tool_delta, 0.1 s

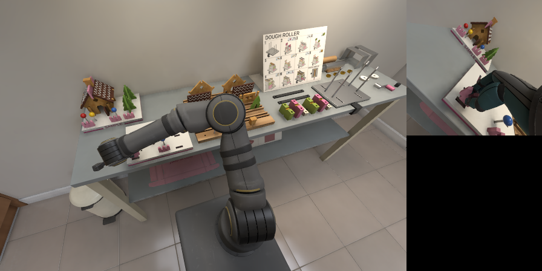R -283 555 343, 2 100 6, -32 -5 94, 3, tips 13 31 104, 18 47 105, 4 47 105. Base. Head -18 52. Camera 1472, 0 79 62, 100 0 0

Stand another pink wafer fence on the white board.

R500499506500500500497t501513495i499491496m500495498 B500500500
